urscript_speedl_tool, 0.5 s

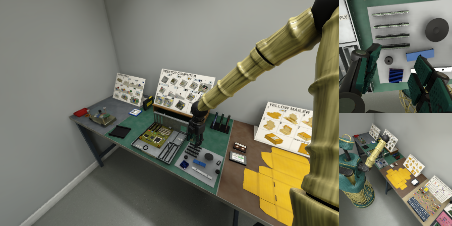R 150 576 527, -1 100 1, 58 1 -81, 55. Base. Head -10 35. Camera 727, 0 57 82, 100 0 0

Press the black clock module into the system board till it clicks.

speedl(in_tool([0.139, 0.217, 0.079, 0.00, 0.00, -0.21]), a=5)
rq_move(130)
set_base([0.000, 0.000, 0.000])
set_head([0.00, 0.00])
